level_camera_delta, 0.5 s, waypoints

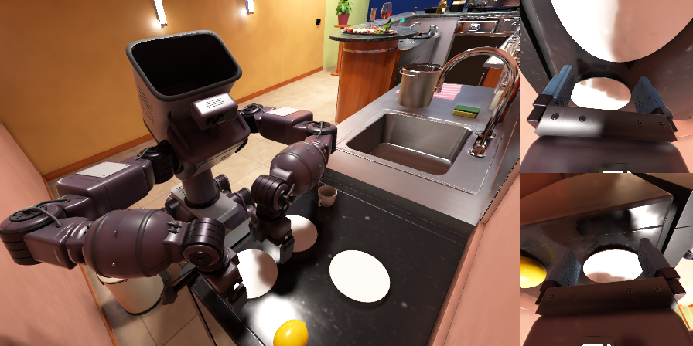R -125 527 302, 5 100 4, -71 0 71, 94. L -16 530 416, -4 100 -6, 70 -1 -71, 94. Camera 570, -5 58 82, 100 9 0

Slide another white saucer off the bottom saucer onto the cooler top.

R492420491501499501500 L508421507502500500500
